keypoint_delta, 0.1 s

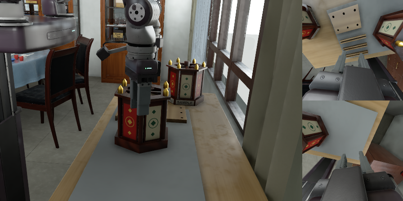R -18 240 648, 0 100 0, 37 0 -93, 40. L 7 239 1146, -1 100 0, -47 -1 -88, 40. Base. Camera 471, 1 32 95, 100 -4 0

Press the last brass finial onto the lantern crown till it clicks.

done
